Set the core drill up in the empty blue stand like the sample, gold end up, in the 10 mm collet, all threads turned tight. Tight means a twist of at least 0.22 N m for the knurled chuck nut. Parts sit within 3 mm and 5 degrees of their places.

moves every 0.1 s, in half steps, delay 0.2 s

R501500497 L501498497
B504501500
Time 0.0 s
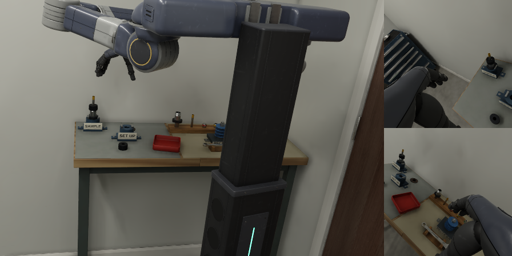C521 R562609616472596506449480584096t515488623i521606624m504606625r487607622l472604602e575625549 L445597610503599514597500475096t515512623i521394624m504394625r487393622l472396602e416538540

B515505500
B528510500
L492506507 B538513500
B541513500
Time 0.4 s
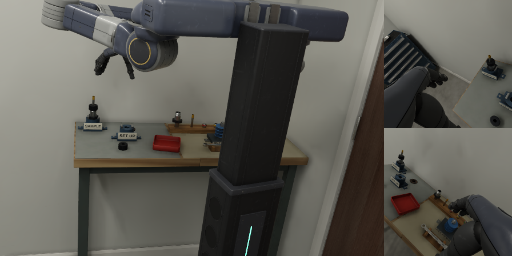C521 R560609618472596506449480584096t515488623i521606624m504606625r487607622l472604602e573625551 L443595612503599515597501475096t515512623i521394624m504394625r487393622l472396602e414538542

R494500506 B537512500
B527509500
B513504500
hold
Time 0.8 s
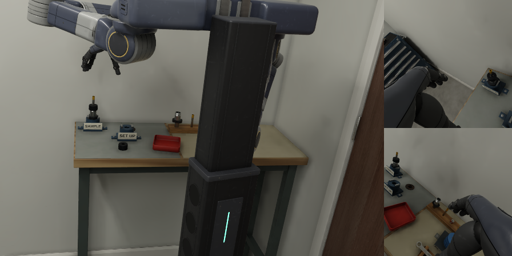C521 R545610634473596505448481584096t515488623i521606624m504606625r487607622l472604602e561625564 L428598627504599513597499475096t515512623i521394624m504394625r487393622l472396602e402538555

hold
hold
hold
hold
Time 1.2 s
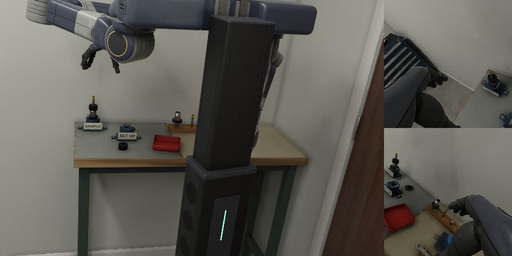C521 R546609632472596506449480584096t515488623i521606624m504606625r487607622l472604602e558625566 L429596625503599514597501475096t515512623i521394624m504394625r487393622l472396602e399538557

hold
hold
hold
hold
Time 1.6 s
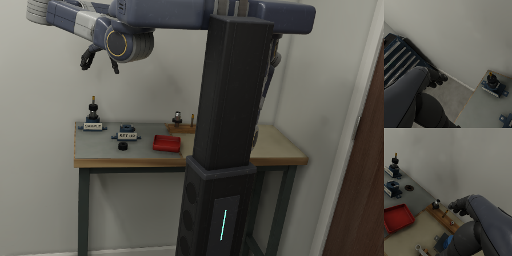C521 R545609634473596505449481584096t515488623i521606624m504606625r487607622l472604602e558625567 L428597628504599514597500475096t515512623i521394624m504394625r487393622l472396602e399538557

hold
hold
Ri501500500r500487501l500497502
Ri502500500m501500500r500460494l502476507
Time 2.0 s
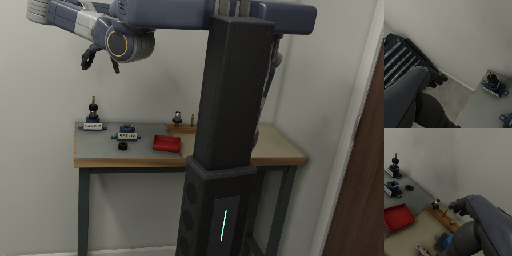C521 R545609633472596506449480584096t515488623i521606624m504606625r487607622l472604602e558625567 L429596627503599514597500475096t515512623i521394624m504394625r487393622l472396602e399538557

Ri502500500m502500500r502439468l506444494
Rm502500500r503450451l507440465
Rr502477453l504463454
Rl501492467
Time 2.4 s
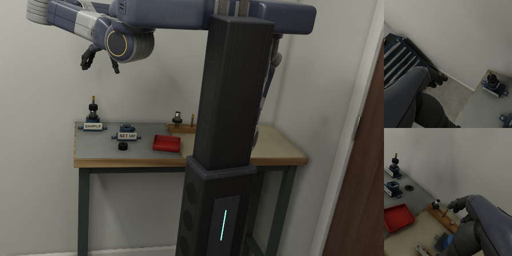C521 R545609634473596506449480584096t515488623i523605624m505606625r488552603l476560605e558625567 L428597627504599514597500475096t515512623i521394624m504394625r487393622l472396602e399538557

Rr500500491l500501486
Rt500501501i500497501m500498500l501501494
R490504511501498497500t500510501i500487501m500490500l501500497 L491500482
R474510530500496496500t500512501i500486501m500488500 L478498459
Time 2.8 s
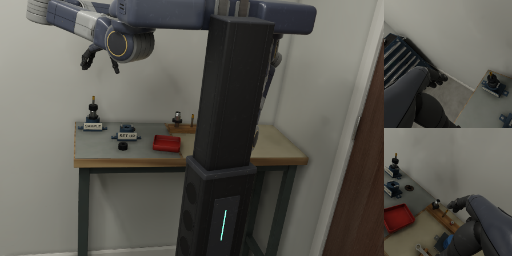C521 R545609634473596506449480584096t515488623i523605624m506606625r490540567l478539562e558625567 L428597627503599514597500475096t515512623i521394624m504394625r487393622l472396602e399538557

R459518548504494495500t500515501i501489500m500488500 L467498441
R448524561510492494500t500513500i501490500m500488500 L460500429e476492421
R441526565519490496500t500513500i500489500m500488500 L458500425
R441526565525492499500t500513500i500489500m500488500 L458498425
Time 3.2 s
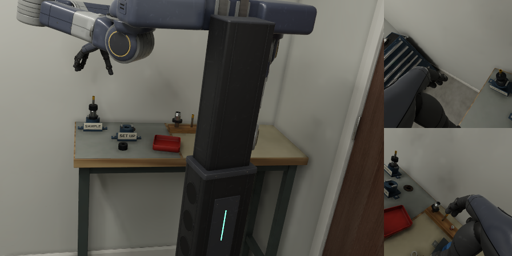C521 R538612642476597506445481581074t515502624i524590626m506593625r490540566l479539560e560625569 L423597617503599514597500475096t515512623i521394624m504394625r487393622l472396602e396539548

R444530566529492501500t500511500i500490500m500488500 L458498425
R446532565529492501500i500497500m500497500r500500499l500500499 L458498425e497494394
R446536565522494498500t500498500i500498500m500499500l500499500 L459498424e508492393
R445538568513494495500t500501500i500497500m500498500l501500500 L459500424e516500390
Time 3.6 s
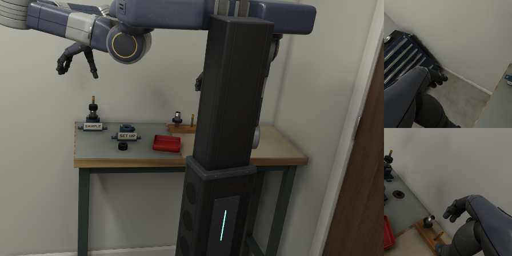C521 R525619658476595521439468572045t515517624i524577626m506577625r490540566l479539560e560625569 L413597601504599514597500475096t515512623i521394624m504394625r487393622l472396602e391538527

R446540570501494490500t501516497i499489498m500489498r500501498l500500499 L459500427e525504390
R448544569489494486500t500503500i500499500m500497500r500500501l500501500 L459500427e535502388
R450552565482494481500i500502500r500500501 L459498427
R456562559477492477500l500500501 L459498427
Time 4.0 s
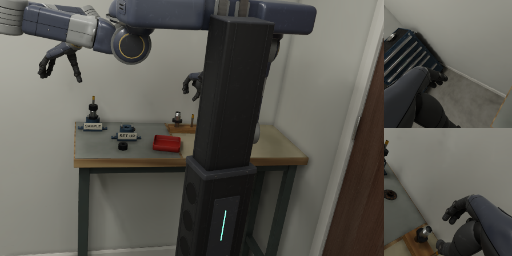C521 R513628673481595525433469568030t516525623i523570625m506572625r490540565l479539559e560625578 L403597584504599514597500475096t515512623i521394624m504394625r487393622l472396602e395537502

R467560543475494478500 L462498432
R482552525474496480500 L470498441e553502433
R493534511481496488500t500499500 L482498462
hold
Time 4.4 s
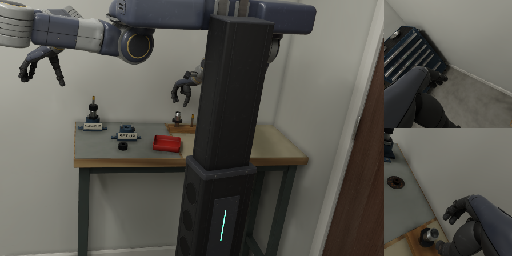C521 R504641684496600506426493567039t515520624i524574625m506574625r490540566l478539560e557620598 L394597569504599514597500475096t515512623i521394624m504394625r487393622l472396602e407539479

hold
R503500498
hold
hold
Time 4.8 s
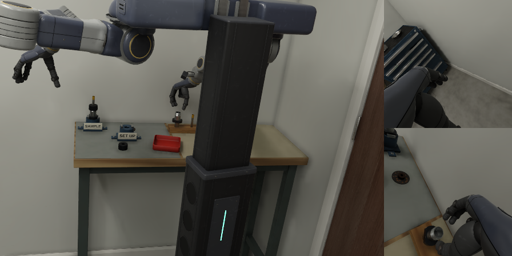C521 R504644685500600500425500567040t515519624i524574625m506574625r490540566l478539560e556618603 L392597566503599514597500475096t515512623i521394624m504394625r487393622l472396602e411539473

L503498498
R504496500 L505498497
hold
hold
hold
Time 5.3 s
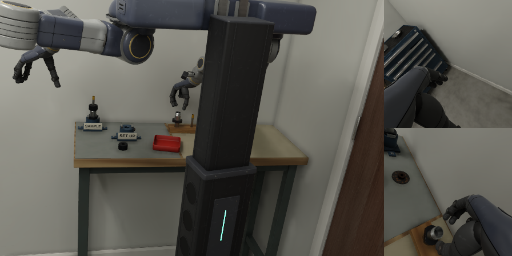C521 R504644685500600500425500567040t515519624i524574625m506574625r490540566l478539560e556618603 L392596566503599514597500475096t515512623i521394624m504394625r487393622l472396602e411539473

R502522499t500502500m500499500
R500542500t500506499i500497499m500497499r500500499l501500499
R500544500t500503500i500497500m500497500r500501500l501500500
R502536499t500510500i500489500m500489500r500500501
R503522498t500509500m500489500r500500501
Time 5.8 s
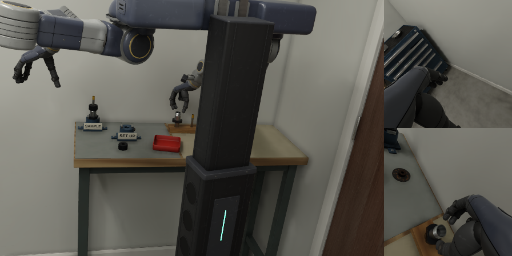C521 R504649685500600500426500567037t515521624i524574625m506573625r490540566l479539560e556618602 L392596566503599514597500475096t515512623i521394624m504394625r487393622l472396602e411539473

R502508499t500505499i500498499m500498499r500500499
Rt501511497i499497499m500497498r500500497l500500498
Rt502519494i499493498m500493497
Ri499491498m500491497r500500497l501500497
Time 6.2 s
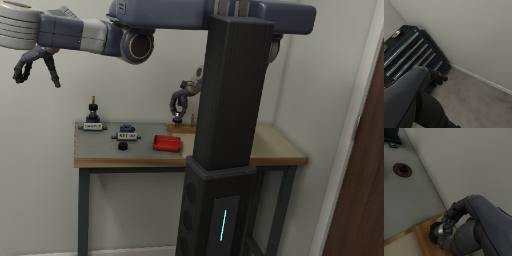C521 R504654685500600500426500567022t515528624i524566625m506565625r490540566l479539560e556619601 L392596566503599514597500475096t515512623i521394624m504394625r487393622l472396602e411539473

Rt501517494i499489497m500490496r500500497
R502496499t501517494m500490496r500500497l501500497
R502482499r500500497
R501464497500502500500r500500497l500500498
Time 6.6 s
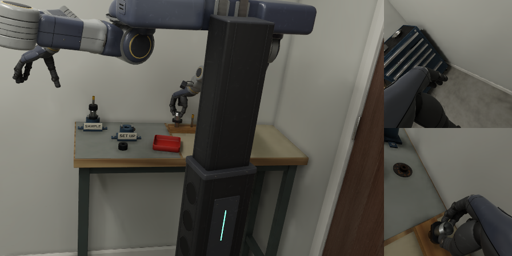C521 R504654685500600500426500567019t515531623i524565625m506565625r490540563l479539557e556619601 L392596566503599514597500475096t515512623i521394624m504394625r487393622l472396602e411539473

R490444492500510500500r500500497l500500498
R478434483500520500500
R465442472500526500500t502518494r500501498l500501498
R454458467500532500500
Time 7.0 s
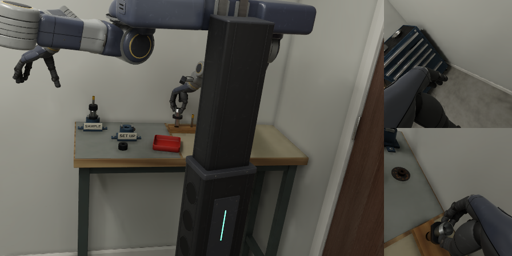C521 R503647684500600500428500569019t515531624i524565625m506565625r490540559l479539554e556618601 L392596566503599514597500475096t515512623i521394624m504394625r487393622l472396602e412539473

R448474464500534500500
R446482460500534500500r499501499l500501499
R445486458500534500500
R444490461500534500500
